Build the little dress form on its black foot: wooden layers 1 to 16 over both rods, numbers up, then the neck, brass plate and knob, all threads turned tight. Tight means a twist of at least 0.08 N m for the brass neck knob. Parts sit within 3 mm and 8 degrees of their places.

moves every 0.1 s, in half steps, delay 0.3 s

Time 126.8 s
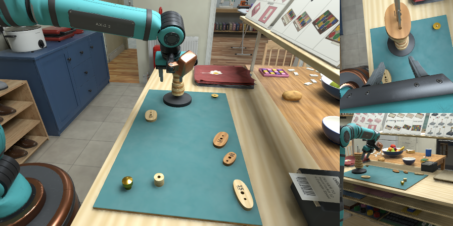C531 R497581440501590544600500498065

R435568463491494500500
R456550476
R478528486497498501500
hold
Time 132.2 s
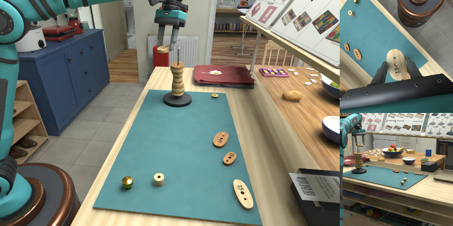C531 R496545450484595474415500552049

R537512544496470501500
R520510525
R508504509501496498500
hold
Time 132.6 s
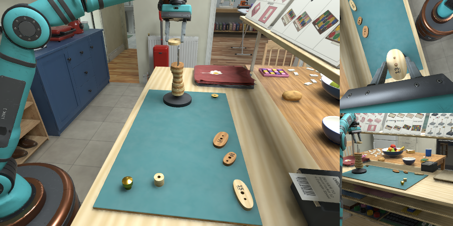C531 R506544461494593463401500514049

hold
hold
hold
hold
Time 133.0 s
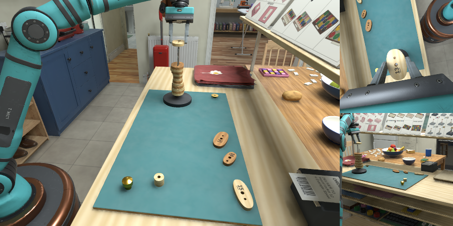C531 R507545464496593463401500511049

R498496495
hold
hold
hold
R498500499
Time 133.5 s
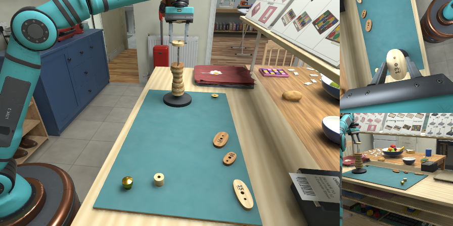C531 R508545463496593463401500511049

R499504502
R499510502
R498512499
hold
R497502497
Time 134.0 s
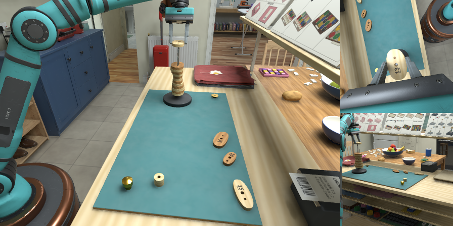C531 R508546464496593463401500511049

hold
hold
hold
R499508497
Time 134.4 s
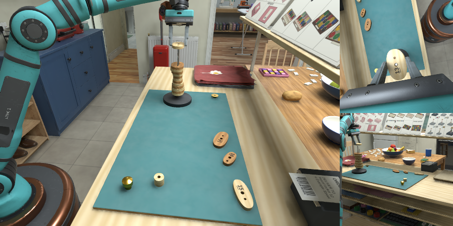C531 R508548464496593463401500511049

R499524497
R498546499
R498564499
R499568497
R499558497
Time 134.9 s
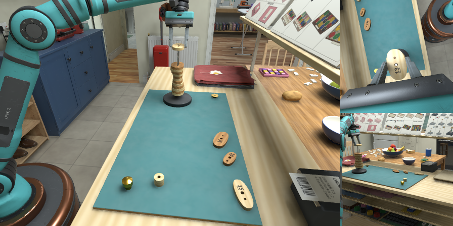C531 R508551464496593463401500511049

R497538497
R496524499
R496512499
R499506497500500500511
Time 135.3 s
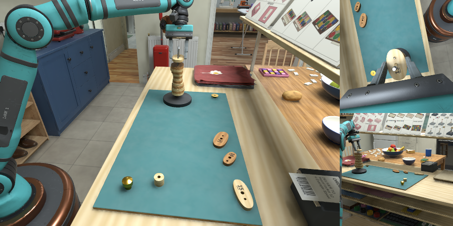C531 R508563464496593462401500511049

R499500497
hold
hold
hold
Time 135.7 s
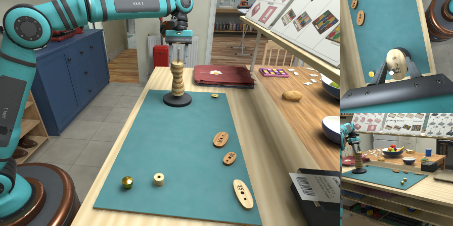C531 R508566464496593462401500511060

hold
R501480479
R508464454
R519460413504504499500
R530474383509508499500
R540496366516516497500
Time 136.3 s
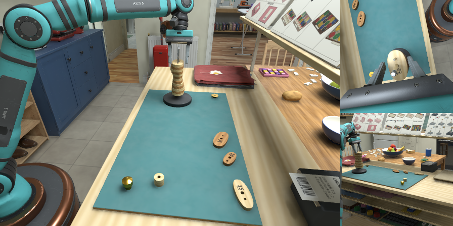C531 R509562459496593463401500511060

R546518368525520496500
R554538375525522494500
R561554382519522495500
R566570389503524497500
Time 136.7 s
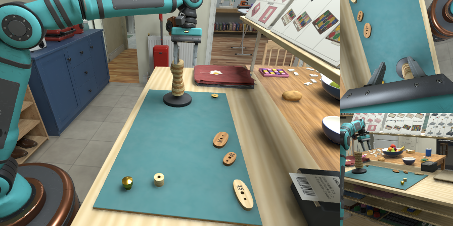C531 R516562437494596472402500520060

R569580395488524503500
R567586396472524510500
R566588399462522515500
R560588399460520518500
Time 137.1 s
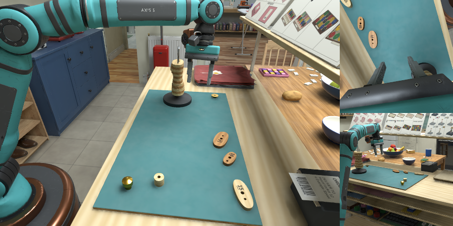C531 R530577413490597477407499536060

R554584404465518517500
R537570422477512509500
R521552445488506504500
R507526472
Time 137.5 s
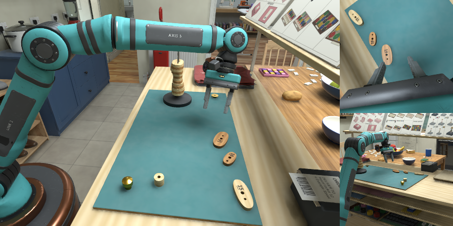C531 R542594394476587458413499549060

R500508490498500500500
hold
hold
hold
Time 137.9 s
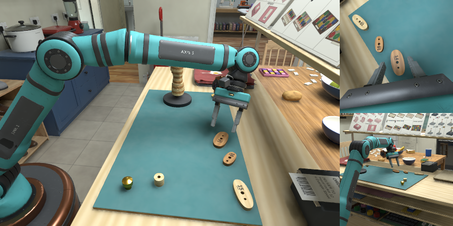C531 R543600389474586456413500550060

hold
hold
R498498500
R498498502
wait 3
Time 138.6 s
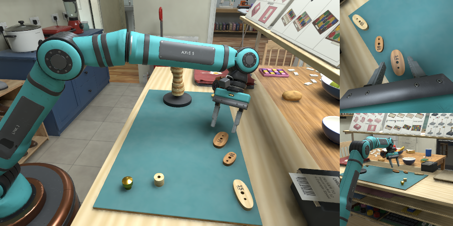C531 R544600390474586456413500550060

R495518493
R492538487
R492544489
R495536493
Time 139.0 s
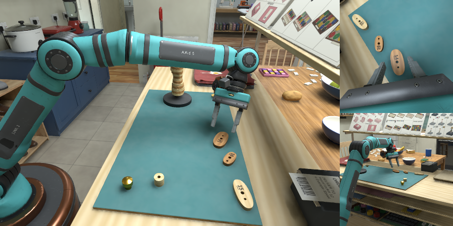C531 R543601389474586455413500550060

R498524498
R498516498
R498506500
hold
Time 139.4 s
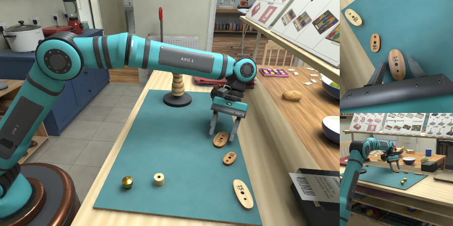C531 R543608388474586455413500550060

hold
R500498500500500500473
hold
R498498498
hold
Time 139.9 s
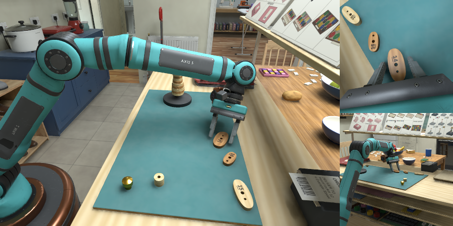C531 R543610388474586455413500550060

hold
hold
R496474503500504500500
R491450508502510500500
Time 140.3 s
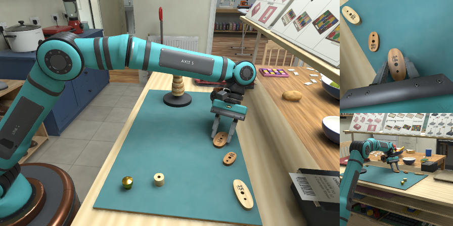C531 R543610388474586455413500550043

R479428520504528497500
R470420531505548495500
R466422544507564494500
R464426550508572491500
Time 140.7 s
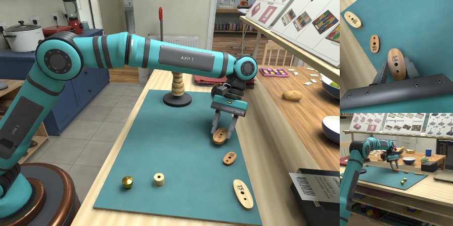C531 R541602390471586458417500556043

R462432557508574490500
R460430563507576489500
R460428570506576488500
R462428574505576487500
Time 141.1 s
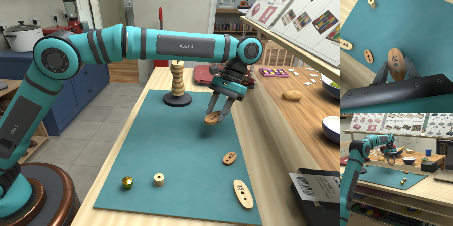C531 R535589399462590477450501587043

R462424578502576489500
R461420580501576491500
R461420583501576494500
R463420584501576498500
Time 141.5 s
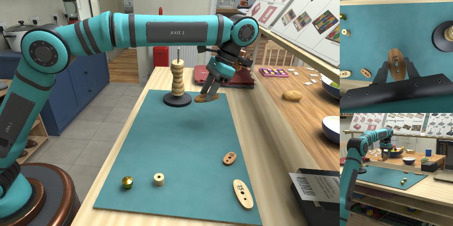C531 R528575412464593499498501600043

R464420585503576503500
R465424586505576505500
R467426582508576506500
R468430581509576507500
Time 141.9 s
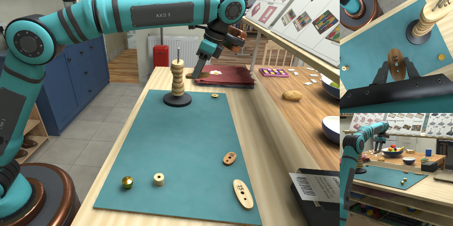C531 R521560429469594516547500588043

R473438579511574509500
R476446577512574508500
R478454571515576505500
R478464568515574503500
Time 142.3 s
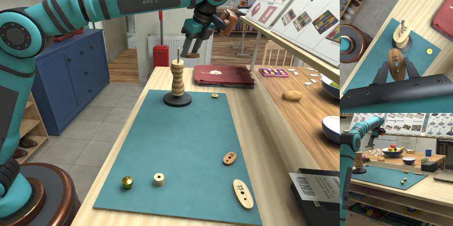C531 R515548445477591534583500555043

R478478566513570501500
R482496564510560499500
R482514554507542499500
R484524539503524499500
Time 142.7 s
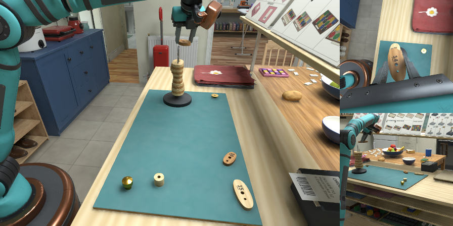C531 R511541458495587549600500510043

R490520520
hold
hold
hold
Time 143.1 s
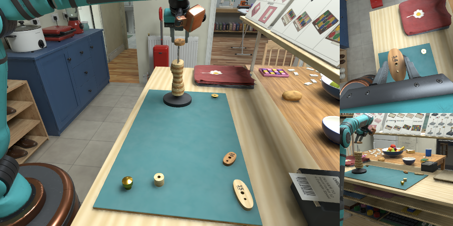C531 R509544467506586551599500489043

hold
hold
hold
R497496495
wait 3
R498500500
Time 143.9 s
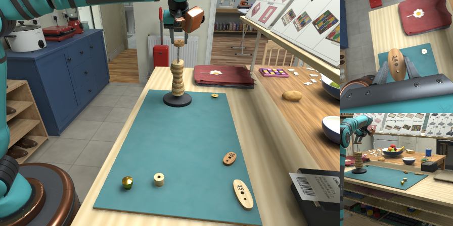C531 R509545466506586551599500489043

R498504501
R496510501
R496512499
R497508497
hold
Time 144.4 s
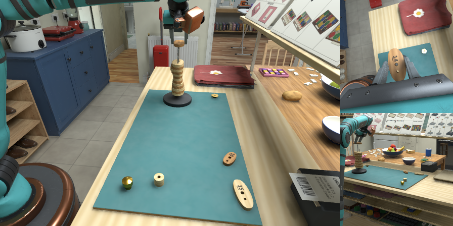C531 R509546467506586551599500489043

R499498498
hold
hold
R499514498
